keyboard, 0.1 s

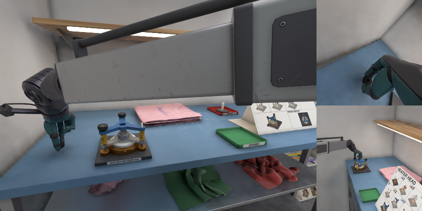R -321 255 436, 0 100 0, -46 0 89, 20, tips 15 27 122, 24 61 123, 7 63 123, -8 29 72, -16 30 62. Base. Camera 291, 1 26 96, 100 -2 0

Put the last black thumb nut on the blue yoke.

> d1 r20 x15 ring 0 0 -1 little -1 0 -2
